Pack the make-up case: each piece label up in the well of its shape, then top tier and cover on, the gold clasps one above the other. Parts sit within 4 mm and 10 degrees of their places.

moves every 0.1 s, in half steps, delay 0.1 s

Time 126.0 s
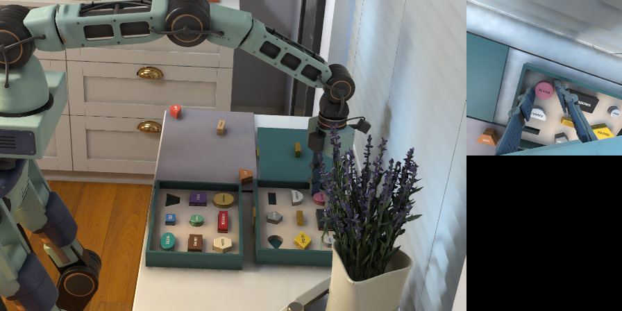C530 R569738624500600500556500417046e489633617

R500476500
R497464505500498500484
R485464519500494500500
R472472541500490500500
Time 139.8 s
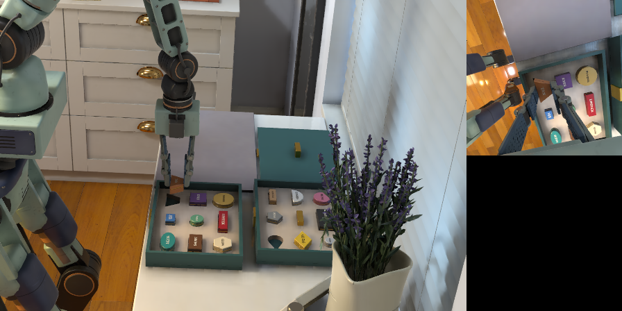C530 R483731619500600501600500501029e457578608

R498514500498502500500
R500504500
hold
hold
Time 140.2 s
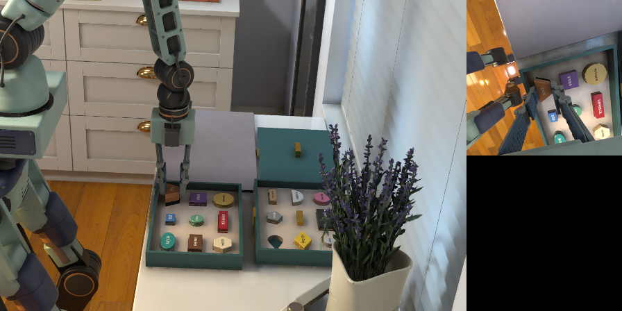C530 R482734619500600500600500500029e459579610

hold
hold
R500504500
R502508500
R502510500
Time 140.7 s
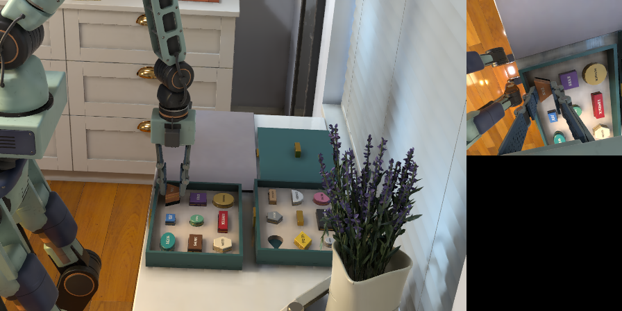C530 R482735619500600500600500500029e460580610

R500508500
R500508500
R500508500
R500510500
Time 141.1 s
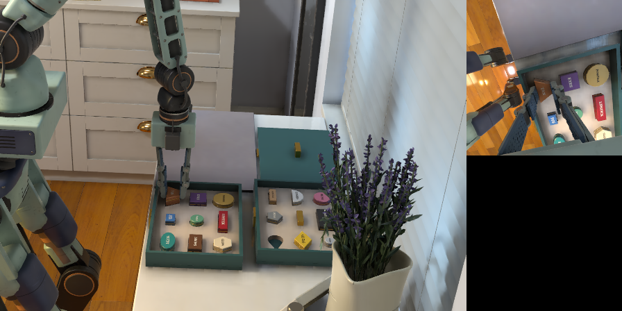C530 R482737619500600500600500500029e462581611

R500510500
R500508500
R500508500
hold
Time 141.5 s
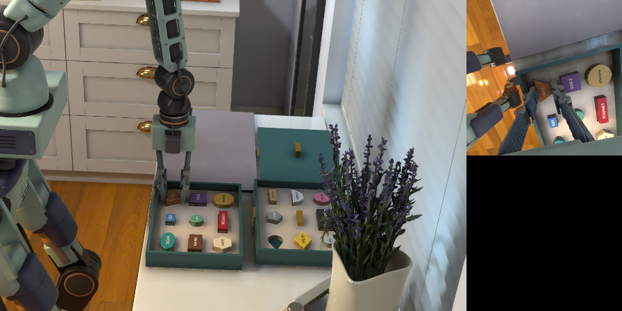C530 R483739619500600500600500500029e463583612

hold
R500500500
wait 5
R500500500500500500510
R500500500500500500507
hold
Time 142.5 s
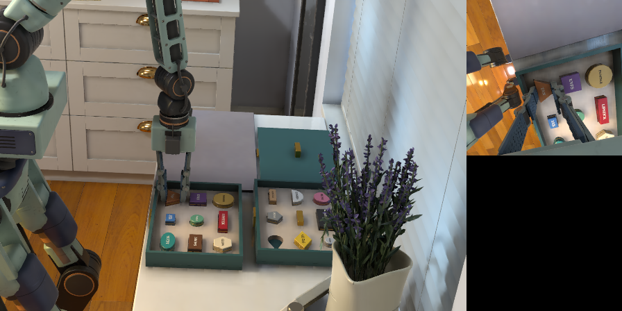C530 R483739619500600500600500500033e463583612

hold
R498492500
R498472500
R500460510500500500510
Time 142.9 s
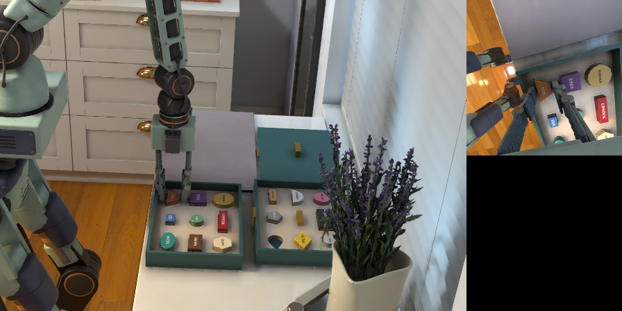C530 R482736619500600500600500500036e461581611

R499460531500498500500
R498472557
R495484587500496500500
R495496603500494500500
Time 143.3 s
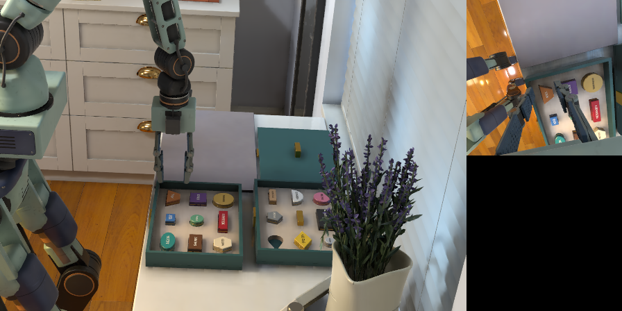C530 R482729630500600500600500502046e456576617

R493500613502494502500
R493500613502494502500
R494500611502494500500
R494500611502494498500
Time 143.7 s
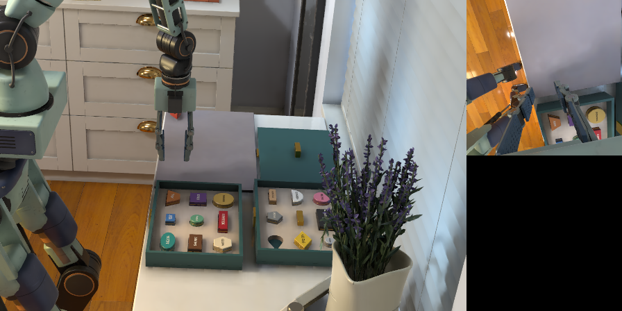C530 R481729654500600500600500506046e456578631

R493500613500494500500
R493500613500494500500
R494500609502494500500
R492500609502492500500
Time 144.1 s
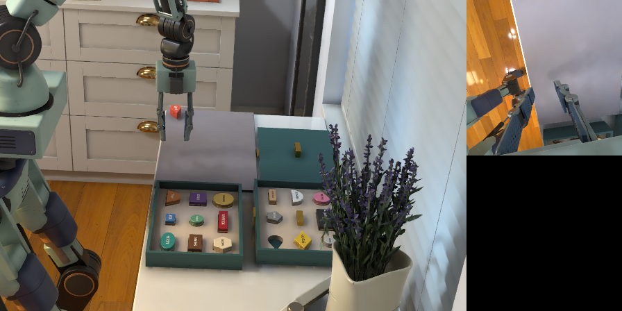C530 R480729678500600500599501511046e456582645

R494498611502492500500
R494500611502494498500
R493500613502494498500
R494500611500494500500
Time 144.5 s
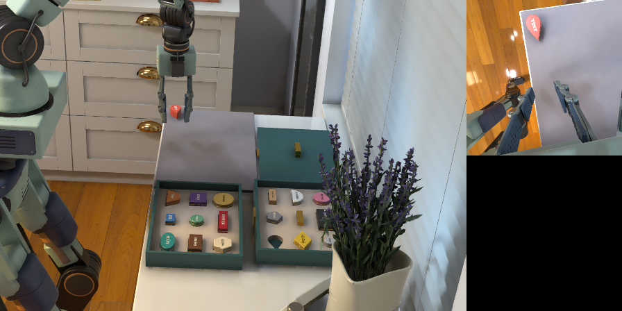C530 R478729703500600500599500516046e455588657

R494500607500494500500
R493502605
R494504593502496498500
R497508569
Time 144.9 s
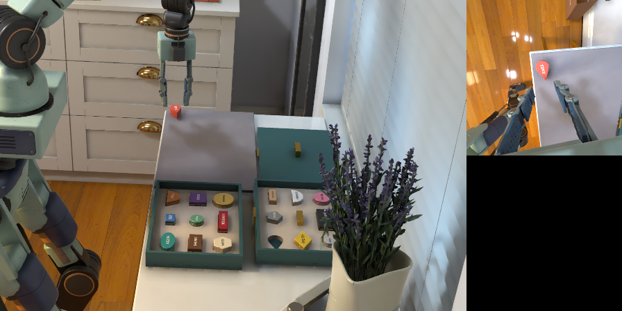C530 R477730725500600499598501520046e454597668

R499514541
R500516520
hold
hold
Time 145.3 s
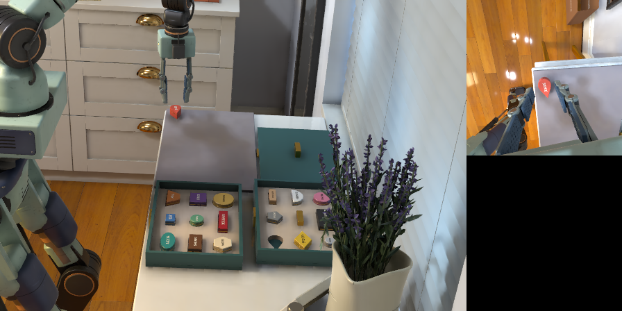C530 R477733731500600500598500520046e454601672

hold
hold
R502510500
R502520500500502500500
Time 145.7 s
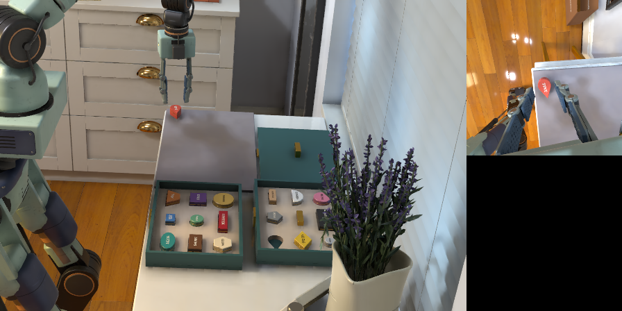C530 R477733731500600500598500520046e454601672

R500530500
R500530500500502500500
R500520498
R500508500
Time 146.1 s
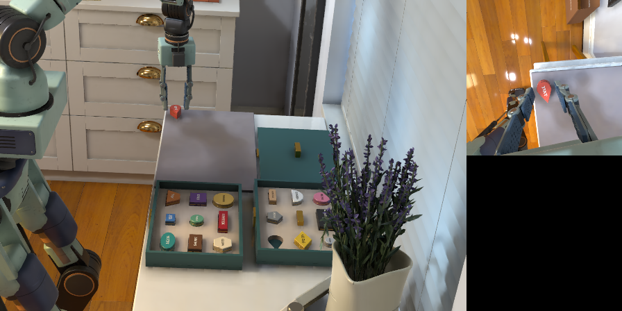C530 R477739731500600500598500519046e455605674

R500502500
R500502500500500500480
hold
hold
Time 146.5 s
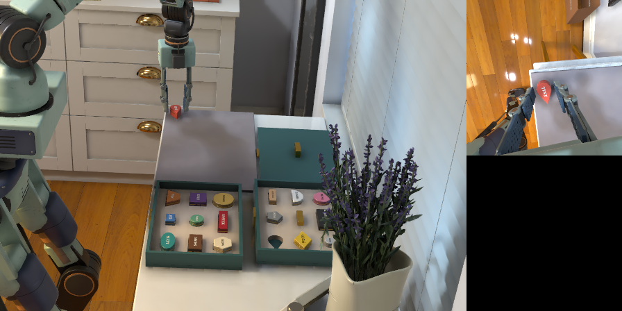C530 R477739731500600500598500519039e455605674

hold
R500496500
R500480500
R500462498
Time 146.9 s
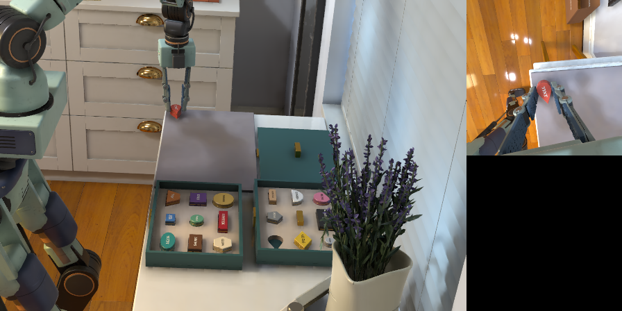C530 R477738731500600500598500519031e455604674

R505448487
R513446470
R527460444500502500500
R534478422
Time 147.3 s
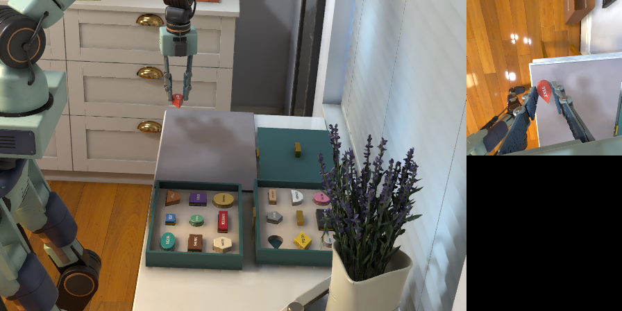C530 R480727724500600500598499518031e455596667

R541492407500502502500
R542498405500504502500
R542502403
R542500403498502500500
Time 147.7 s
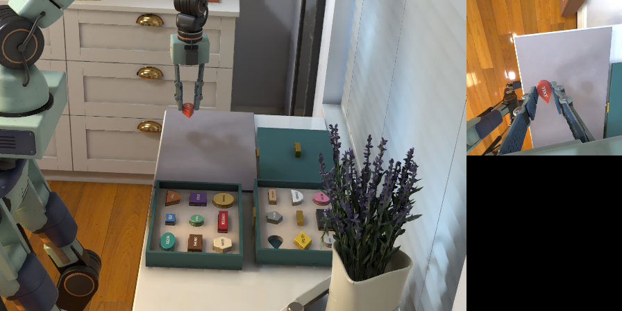C530 R489726704500600501599500516031e459590654

R543500401498504500500
R544500403498504500500
R543500401498504500500
R542500403498504500500
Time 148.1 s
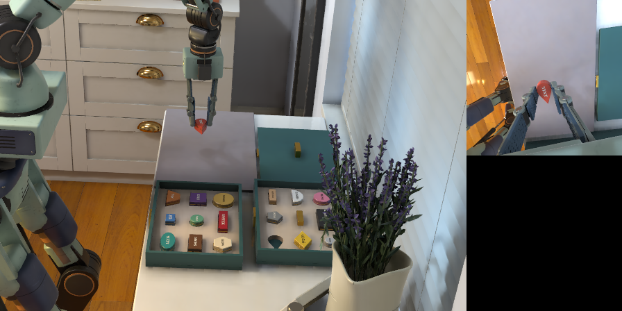C530 R498726682500600500599500513031e462587641

R545500401500504500500
R543500401500504500500
R542500403500504500500
R543500401498504500500
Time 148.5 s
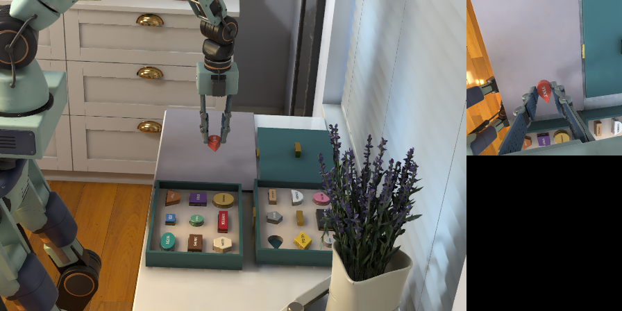C530 R507726661500600501599500510031e465586628

R543500401498504500500
R542500403498504500500
R545500401498504500500
R543500401500504500500
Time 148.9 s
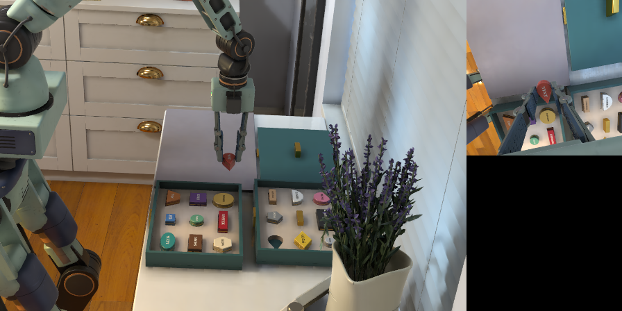C530 R515726642500600500600500508031e467587619

R542500403500504500500
R543500401498504500500
R542500405498504498500
R543498399498504498500
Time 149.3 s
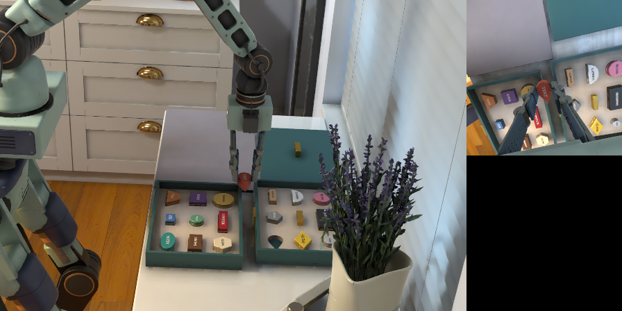C530 R525726618500600500600500505031e469591603

R543500399500504500500
R542500403500504500500
R542502405
R539504406498502498500
